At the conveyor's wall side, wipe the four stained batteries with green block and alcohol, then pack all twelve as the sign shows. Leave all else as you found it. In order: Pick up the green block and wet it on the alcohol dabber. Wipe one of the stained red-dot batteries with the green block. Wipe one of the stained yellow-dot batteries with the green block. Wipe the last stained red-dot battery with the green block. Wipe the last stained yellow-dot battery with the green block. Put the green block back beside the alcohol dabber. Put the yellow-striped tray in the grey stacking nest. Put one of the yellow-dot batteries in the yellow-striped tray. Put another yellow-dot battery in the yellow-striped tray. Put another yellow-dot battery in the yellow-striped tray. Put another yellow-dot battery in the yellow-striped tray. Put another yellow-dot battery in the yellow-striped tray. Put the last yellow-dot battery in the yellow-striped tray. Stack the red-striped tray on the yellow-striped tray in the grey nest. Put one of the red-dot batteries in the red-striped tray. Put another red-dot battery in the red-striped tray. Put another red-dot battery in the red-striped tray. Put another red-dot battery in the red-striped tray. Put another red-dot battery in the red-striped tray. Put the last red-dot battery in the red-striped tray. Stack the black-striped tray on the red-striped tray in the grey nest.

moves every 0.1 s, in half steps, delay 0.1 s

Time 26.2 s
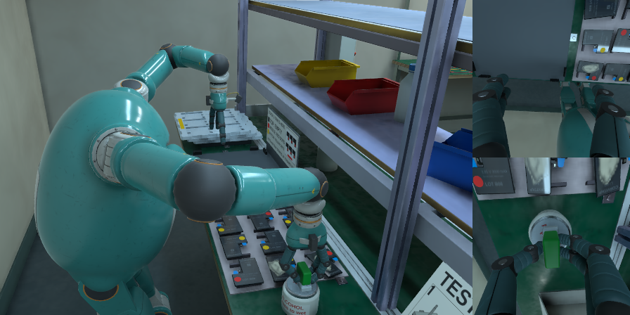C524 R542659432502600500597498522015t500484644i512516645m488516645e491576380 L488627578500600499524499403126t500575645i512426647m488426647e440572636

Lt500502499i500498499m500498499
Lt500509495i500491496m500491496
Lt500518488i500481489m500481489
Lt500524483i500476485m500476485
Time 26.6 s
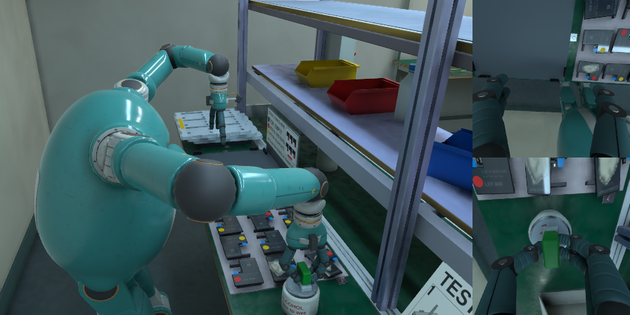C524 R542659432502600500597498522015t500484644i512516645m488516645e491576380 L488627578500600499524499403126t500577644i512424646m488424646e440572636

Lt500520484i500479485m500479485
Li500487490m500487490
Lt500504495
hold
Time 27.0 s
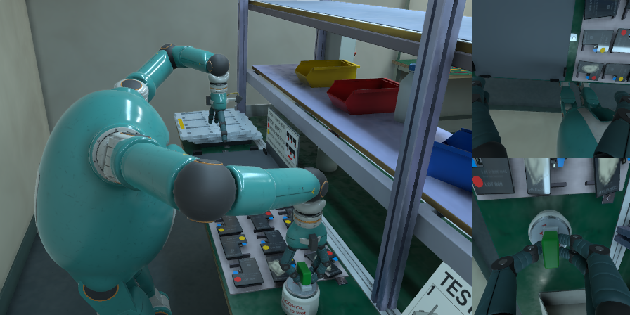C524 R542659432502600500597498522015t500484644i512516645m488516645e491576380 L488627578500600499524499403126t500601627i512400630m488400630e440572636

hold
R500490500 L512506486
R502474504 L526516472
R520468528 L541526452502498500500
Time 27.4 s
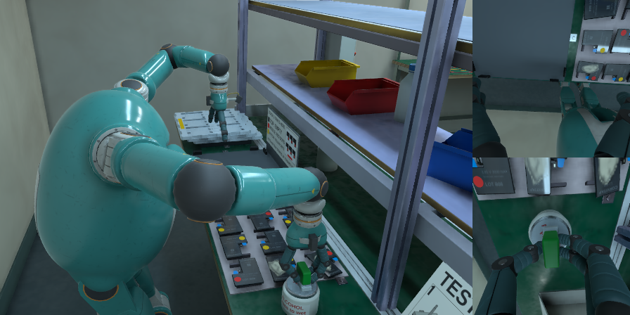C524 R541659432502600500597498522015t500484644i512516645m488516645e490576380 L488628577500600499524499403126t500601626i512398629m488398629e441573636

R539474556 L553534437502496500500
R553488577 L563540427502496500500
R561502587500498500500e579512569 L565542423504496500500
R561522589500488500500 L565544419
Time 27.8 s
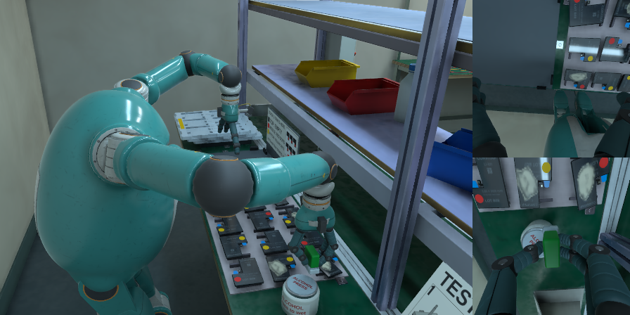C524 R549654442502600500597498523015t500484644i512516645m488516645e499577386 L499634564499600500526500403126t500601626i512398629m488398629e460578629

R557538583500476502500 L565544419502498500500e587524429
R547548569500472502500 L565542421502496500500
R539548556500474502500 L565542421502496498500
R524542532500484500500 L565542419502498498500
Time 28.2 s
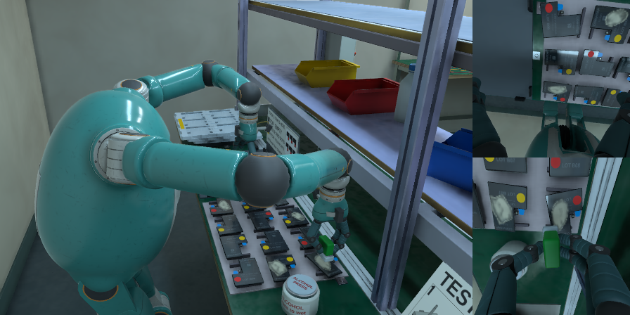C524 R560661460500600500593500536015t500484644i512516645m488516645e514583403 L513644547498600503528503404126t500601626i512398629m488398629e480584613

R510534514 L567544419502498498500
R502520502500498498500 L565544419502496500500
L565544421502496500500
L565542421504496498500
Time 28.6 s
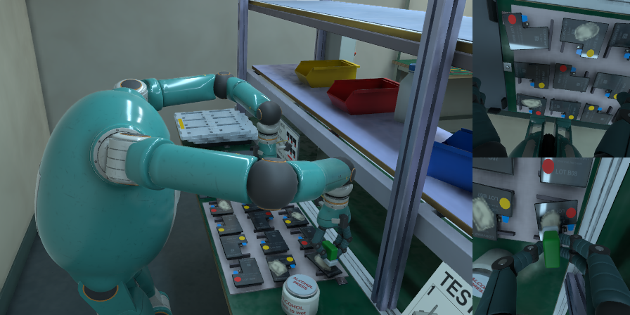C524 R563668465500600500590500543015t500484644i512516645m488516645e518588408 L527653530498600505530505405126t500601626i512398629m488398629e493590593

R500500500 L567542421
L565542421502498498500
L561542425502498500500
L549540437502498500500
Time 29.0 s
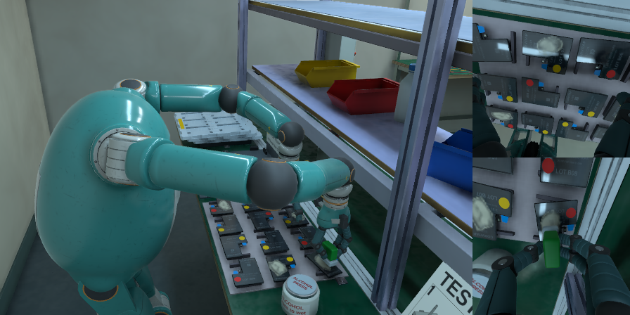C524 R564668465500600500590500543015t500484644i512516645m488516645e518588408 L541662513498600507533508406126t500601626i512398629m488398629e499596570

L533540452
L520534466
L512528476
L506518488
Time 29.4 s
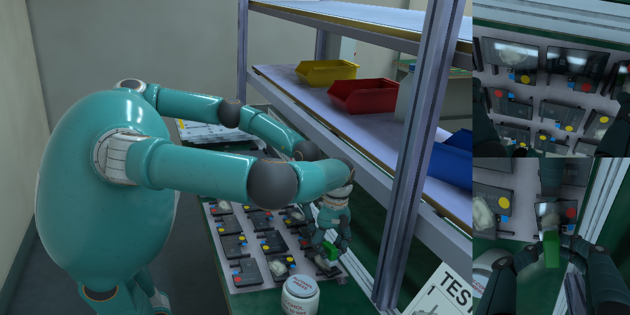C524 R564668465500600500590500543015t500484644i512516645m488516645e518588408 L549671502497600509534509406126t500601626i512398629m488398629e499601550

hold
hold
hold
hold
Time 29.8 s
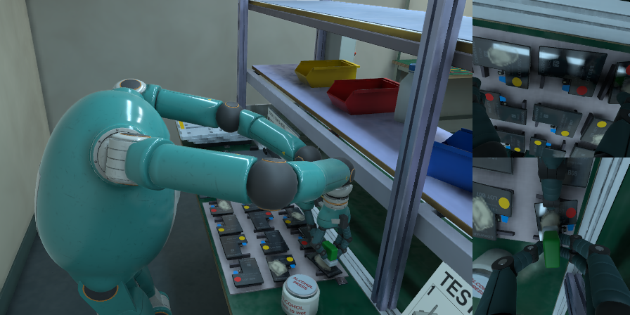C524 R564668465500600500590500543015t500484644i512516645m488516645e518588408 L549673500498600508534509406126t500601626i512398629m488398629e498602547

R496514506 L500508496
R494526512 L498514492
R494526510 L498520494
R500516502 L500520498
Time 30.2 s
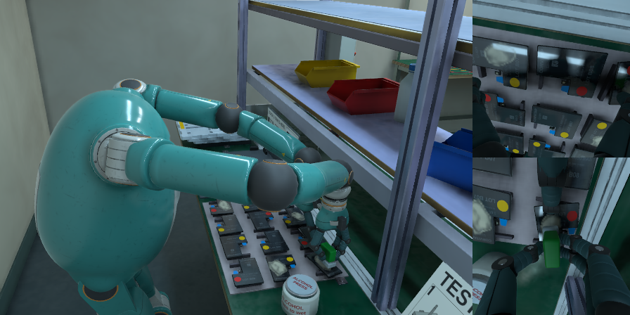C524 R563671466500600500590500543015t500484644i512516645m488516645e519589409 L549674499498600508534509406126t500601626i512398629m488398629e498603546

R500508500 L498518500
L498516502
L500512502
L500510502
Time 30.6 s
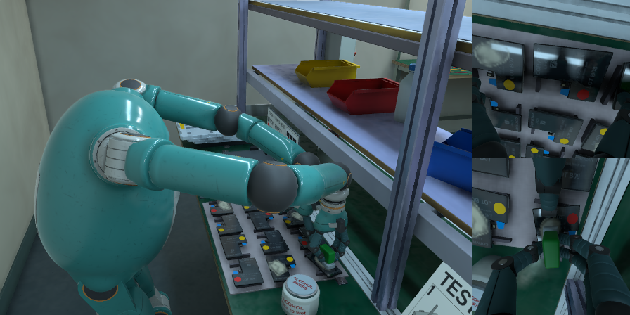C524 R563672466501600500590499543015t500484644i512516645m488516645e519590409 L549677499498600507534508406126t500602625i512398629m488398629e497605546

hold
Lt500501500
R500508496
R504506486
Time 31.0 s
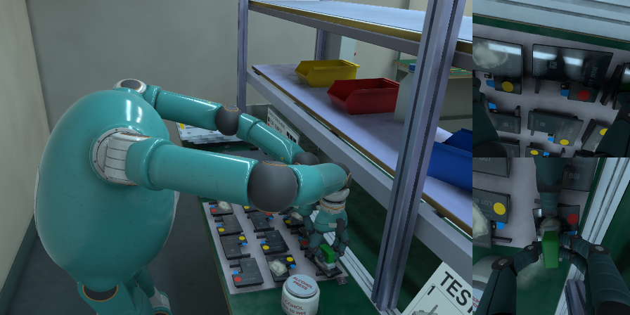C524 R563672467501600500590499543015t500484644i512516645m488516645e519590409 L549678499499600506534506406126t500602625i512398629m488398629e498605547

R508506480
R504506492 Lt500499501
R494506512
R486506526 Lt500498501
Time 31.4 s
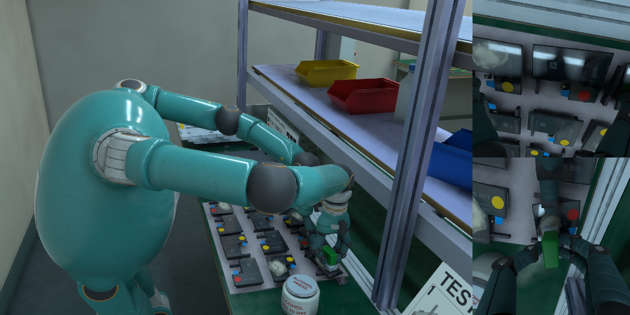C524 R564672465501600500590499543015t500484644i512516645m488516645e518590408 L549678499499600506534506406126t500603625i512398629m488398629e498606548

R486506524
R496506504
R506506484
R514506472e496496492
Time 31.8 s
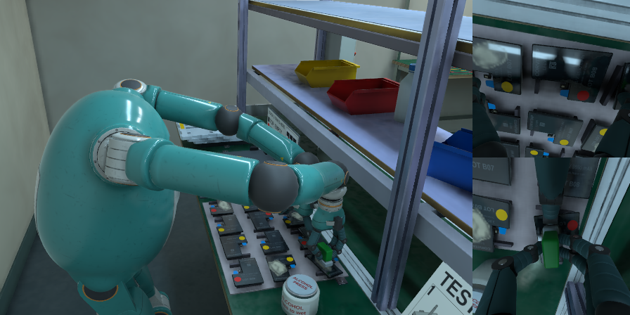C524 R562672468501600500590499543015t500484644i512516645m488516645e519590410 L549678499499600506534506406126t500602625i512398629m488398629e498606547

R512506472e496494494 Lt500499501
R504506490
R492506512
R486506526 Lt500498501
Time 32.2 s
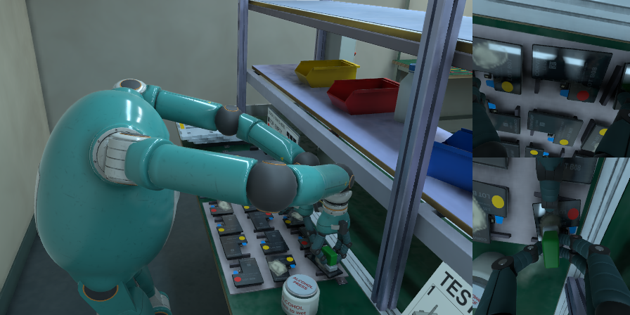C524 R564672464501600500590499543015t500484644i512516645m488516645e518589408 L549678499499600506534506406126t500602625i512398629m488398629e497605547

R486506526
R496506506
R506506484
R514506472
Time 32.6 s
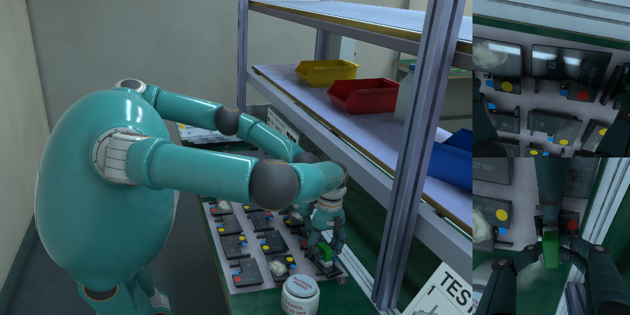C524 R562672468501600500590499543015t500484644i512516645m488516645e519590410 L549678499499600506534506406126t500602625i512398629m488398629e497605547

R512506472 Lt500499501
R502506492
R492506512
R486506526
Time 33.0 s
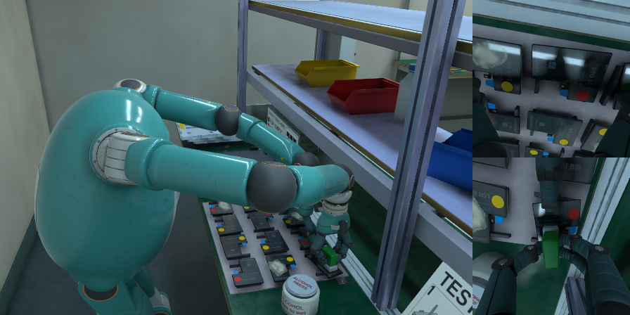C524 R564672464501600500590499543015t500484644i512516645m488516645e518590408 L549678499499600506534506406126t500602625i512398629m488398629e497605547

R488506526
R496506506
R506506486
R508506484 L498504502
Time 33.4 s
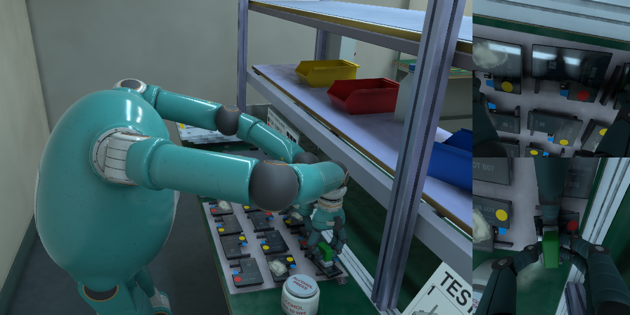C524 R562672469501600500590499543015t500484644i512516645m488516645e519590410 L549678499499600506534506406126t500602625i512398629m488398629e497605547

R504506492 L498500502
R500506496 L498492500
L500484500
R500500496 L500476498
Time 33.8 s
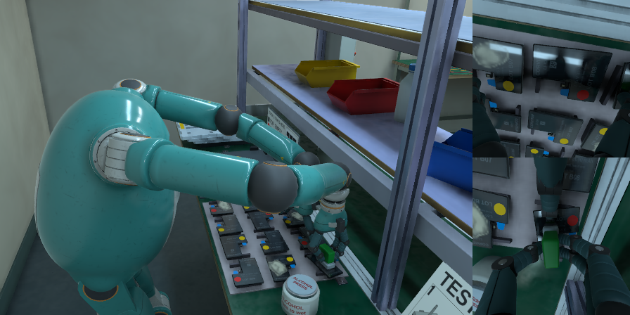C524 R563672467501600500590499543015t500484644i512516645m488516645e519590409 L549677499498600507534507406126t500602625i512398629m488398629e497605546

R500492498 L500474500t500501500
R498476506 L498472506
R496462518500502502500 L498472516t500501499
R493470542500504502500e512482526 L495482544
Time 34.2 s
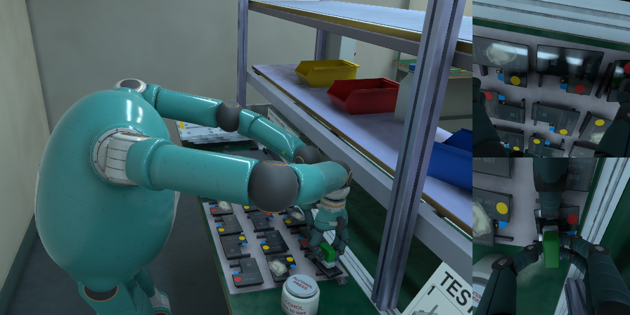C524 R563669467500600500590500543015t500484644i512516645m488516645e518589409 L549671499498600508534508406126t500602626i512398629m488398629e498602547

R489488570500508500500 L489494570
R485500586500510500500 L487502588
R485498592500510500500 L487500594
R485500592500510500500 L485500594
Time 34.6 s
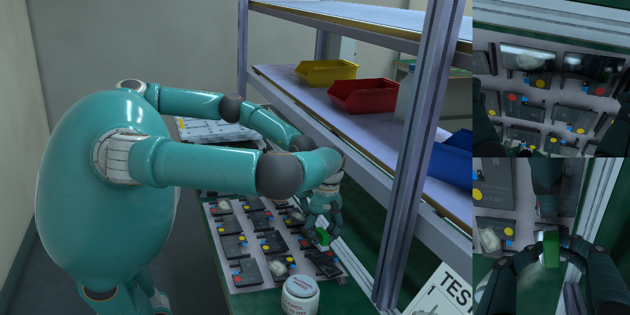C524 R560665480500600500592500538015t500484644i512516645m488516645e522587417 L548669512498600508534508406126t500602626i512398629m488398629e500599563

R485502592500510500500 L485502594
R485502592500508500500e517504576 L487502594
R485500592500508500500e513500578 L487502594
R485500592500510500500e509504580 L487502592
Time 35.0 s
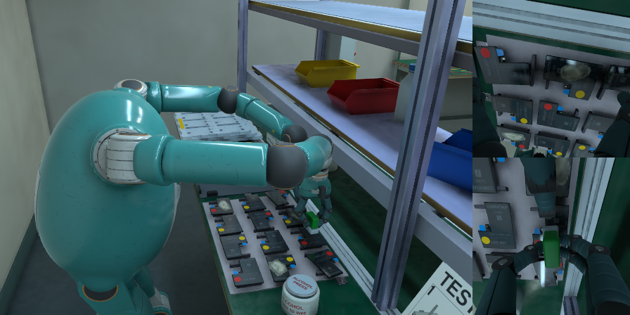C524 R557665500500600500595500532015t500484644i512516645m488516645e527589432 L545669533498600508534508406126t500602626i512398629m488398629e496598584

R485502590500510500500e503508580 L487502590
R485502584502508500500 L487504584
R487506572502508500500 L489506574
R493518546 L493518548
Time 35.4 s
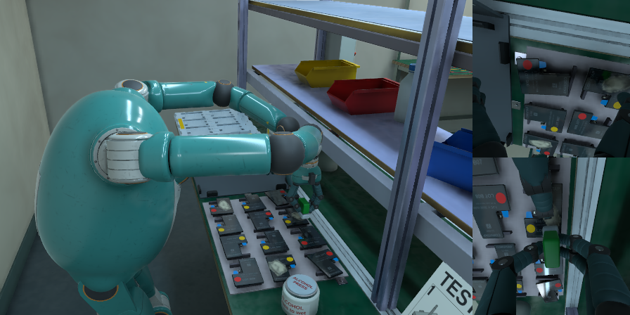C524 R553665519500600500597500525015t500484644i512516645m488516645e527590449 L542669552499600508534508406126t500602626i512398629m488398629e490597599

R498522522500502498500 L496522522
R500516504 L500516504
L500506500
R500502500
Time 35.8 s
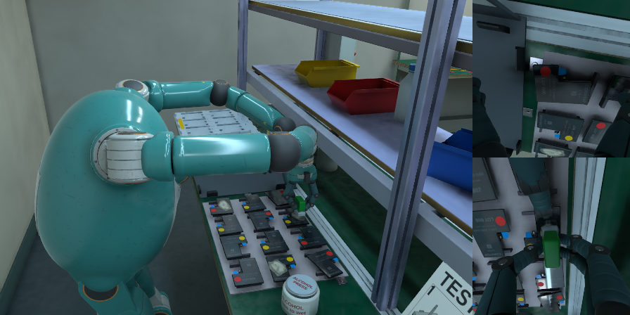C524 R552669525500600500597500523015t500484644i512516645m488516645e527593456 L541672559498600508534508406126t500602626i512398629m488398629e487598603

R500502500
hold
hold
hold
R496510498 L502510498
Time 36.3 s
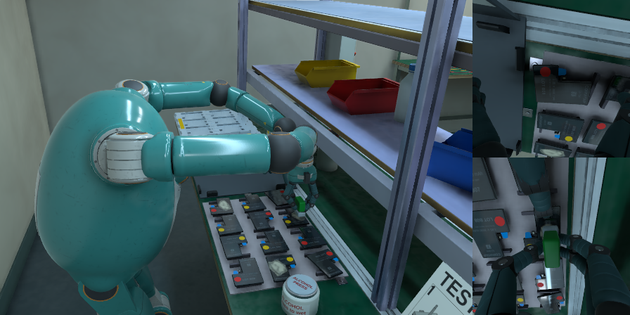C524 R552669525500600500597500523015t500484644i512516645m488516645e527593456 L541672559498600508534508406126t500602626i512398629m488398629e487598603

R494518498 L502518498
R496520498 L500524500
R500512500 L500520502
R500508500 L500520502
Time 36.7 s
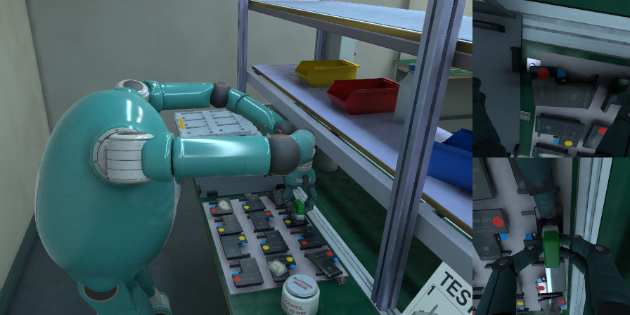C524 R551672525500600500597500523015t500484644i512516645m488516645e527595455 L541675559498600508534508406126t500602626i512398629m488398629e488600603

R500506500 L500518502
hold
R502506500500500502500 L498512504
hold
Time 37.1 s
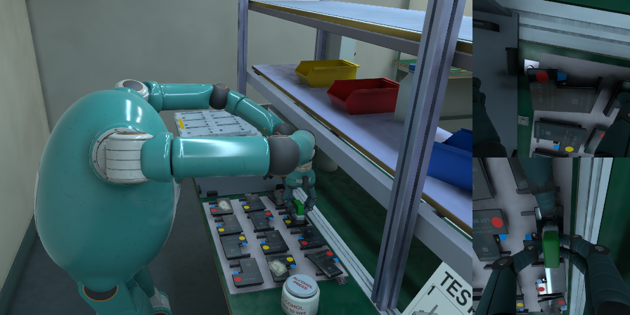C524 R551672525501600500597499523015t500484644i512516645m488516645e527595456 L542678559499600506534506406126t500602625i512398629m488398629e487602603

hold
R504506488
R506506478
R502506492
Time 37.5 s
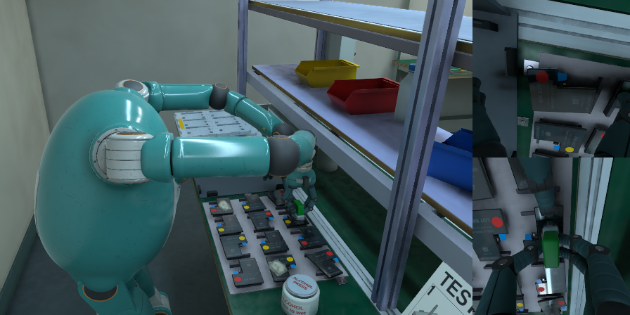C524 R552672524500600500597500523015t500484644i512516645m488516645e527595455 L542678559499600505534505406126t500602625i512398629m488398629e487602604

R496506514
R494506528 Lt500499501
R494506528
R498506508e500496510
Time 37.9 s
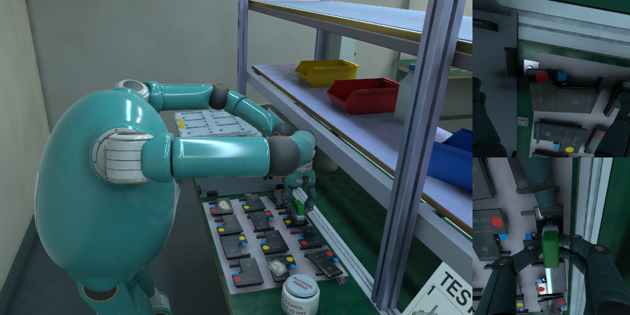C524 R551672526500600500597500523015t500484644i512516645m488516645e527595456 L542678559499600505534505406126t500602625i512398629m488398629e487602604

R504506484
R508506468
R508506470
R502506492
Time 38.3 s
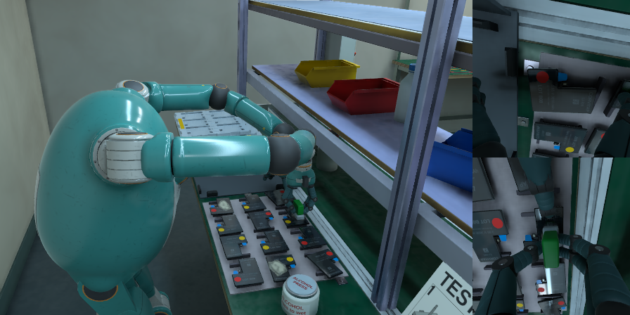C524 R551672524500600500597500523015t500484644i512516645m488516645e527594455 L541678559499600505534505406126t500603625i512398629m488398629e487602604

R496506516
R494506530
R494506528
R498506506 Lt500498501
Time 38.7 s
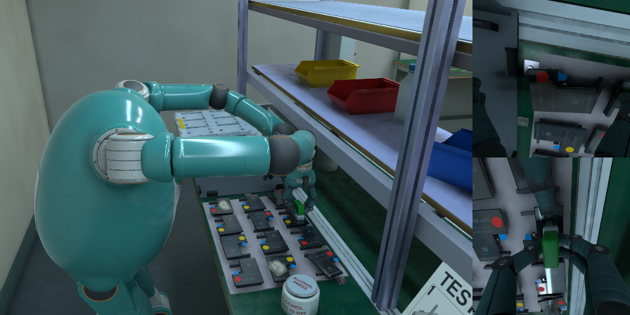C524 R551672526500600500597500523015t500484644i512516645m488516645e527595456 L541678559499600505534505406126t500603625i512398629m488398629e487602604

R504506484
R508506470
R508506470
R502506492 Lt500499501
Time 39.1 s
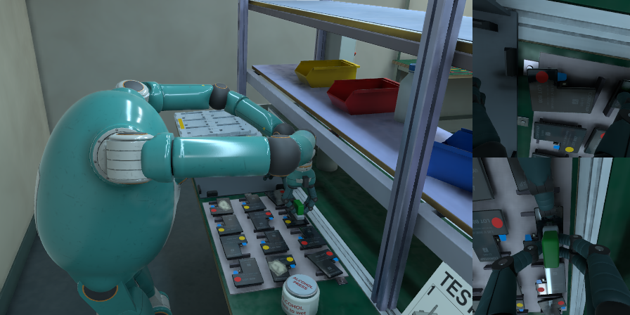C524 R552672524500600500597500523015t500484644i512516645m488516645e527595455 L542678559499600505534505406126t500602625i512398629m488398629e487602604

R496506516
R492506530
R494506528
R498506506
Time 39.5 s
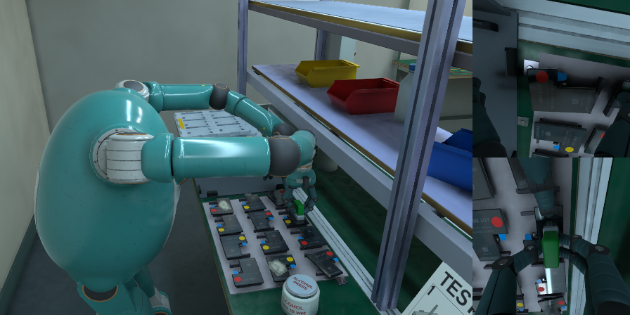C524 R551672526500600500597500523015t500484644i512516645m488516645e527595456 L542678559499600506534505406126t500602625i512398629m488398629e487602604

R504506486 L500508502
R504506482 L500506500
L500502500
L500494500
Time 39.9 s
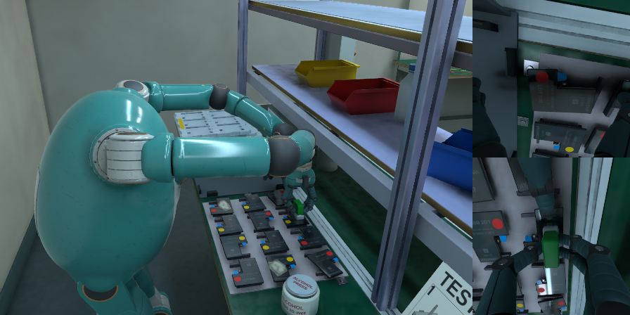C524 R551672525500600500597500523015t500484644i512516645m488516645e527595456 L542678559499600506534506406126t500602625i512398629m488398629e487602604

R502504498 L500484498
R502500498e498492504 L500478498
R500492498 L498474500t500501500
R494476502 L494472502
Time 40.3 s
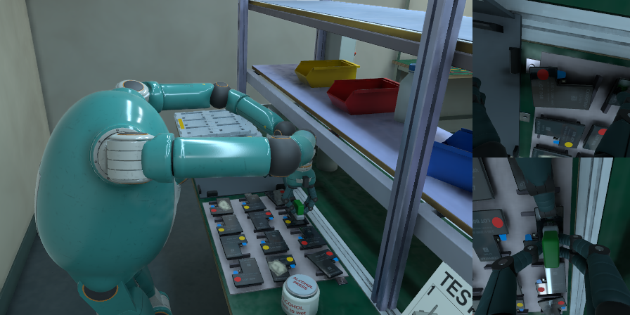C524 R551672525500600500597500523015t500484644i512516645m488516645e527594455 L541675559498600508534508406126t500601626i512398629m488398629e488600603

R482464506 L484474504
R456470513500502500500 L458482511
R430488517 L430492517
R416498521 L414500521
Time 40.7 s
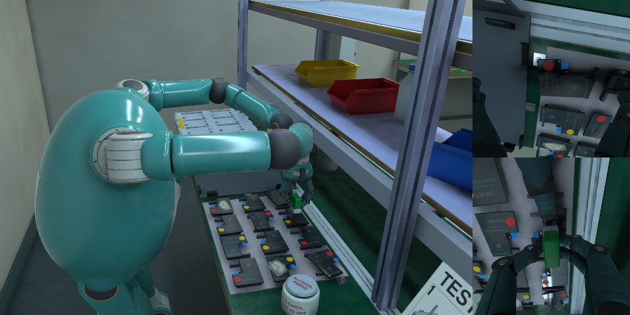C524 R547665526500600500597500522015t500484644i512516645m488516645e527590455 L537669560499600508534508406126t500602626i512398629m488398629e485596607

R410500525500502502500e498490514 L410502523
R406502525 L408502523
R406504523498502500500 L408502523
R408502523500502500500 L408502523
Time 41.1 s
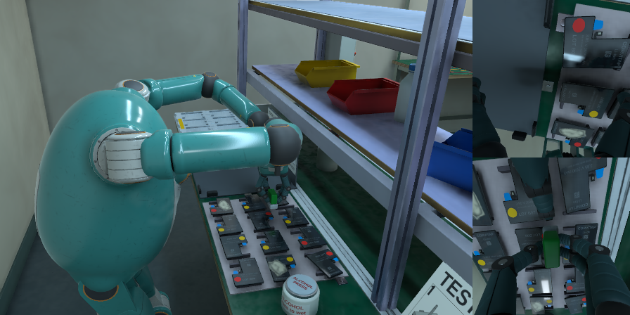C524 R528665531500600500598500521015t500484644i512516645m488516645e527588457 L518669564499600508534508406126t500602626i512398629m488398629e475594619

R410502525500504502500 L408502523
R408502525 L408502523
R408502523500502500500e491494546 L410502523e444484537
R416504521500502500500e489494546 L416502521
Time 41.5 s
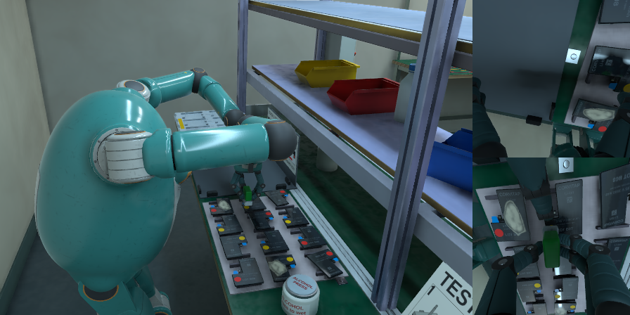C524 R508665536500600500598500519015t500484644i512516645m488516645e525589464 L499669570499600508534508406126t500602626i512398629m488398629e463593628

R428506519 L428504517
R454514513 L452516511
R478522506 L478524506
R494518502
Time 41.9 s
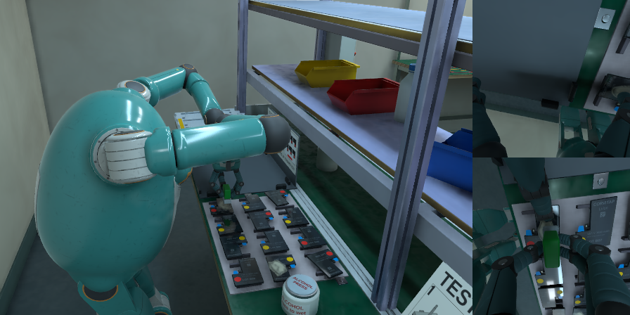C524 R493666540500600500598500518015t500484644i512516645m488516645e523588473 L484670573498600508534508406126t500602626i512398629m488398629e454591634

R500506500 L500506500
hold
hold
hold
R500510500 L502510500
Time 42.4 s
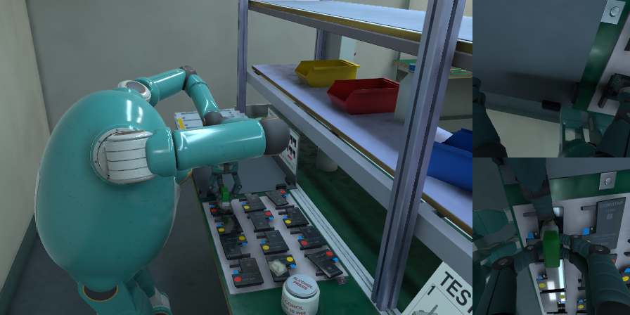C524 R492668540500600500598500518015t500484644i512516645m488516645e523590473 L483673574498600508534509406126t500602626i512398629m488398629e454592634

R500518498 L502518500
R500520498 L502522500
R500514500 L502520502
L500520502
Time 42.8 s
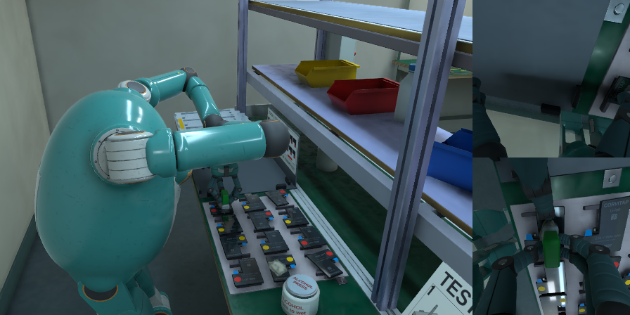C524 R492671540500600500598500518015t500484644i512516645m488516645e523592473 L483676574498600508534509406126t500602626i512398629m488398629e454594634

L500518502
hold
Lt500498501
L500508502
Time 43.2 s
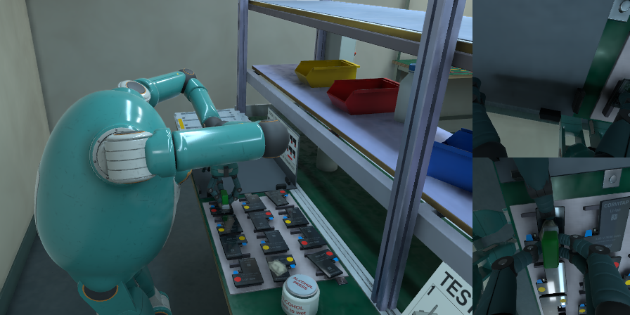C524 R492671540500600500598500518015t500484644i512516645m488516645e523592474 L483678574499600506534506406126t500604625i512398629m488398629e453595634

Lt500498501
R500508498 Lt500498501
R502508486
R504506478
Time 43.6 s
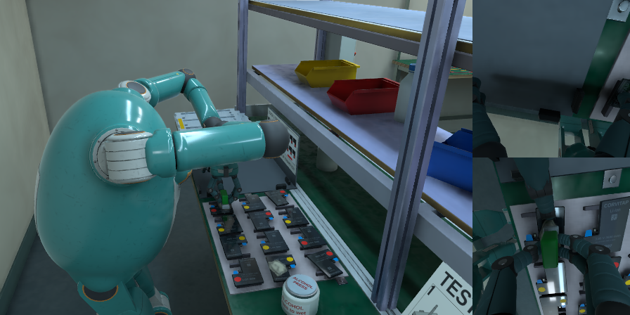C524 R492671540500600500598500518015t500483644i512516645m488516645e523592473 L483678574499600505534505406126t500602625i512398629m488398629e453595635

R502506492i500487496
R498506516
R494506530
R494506528
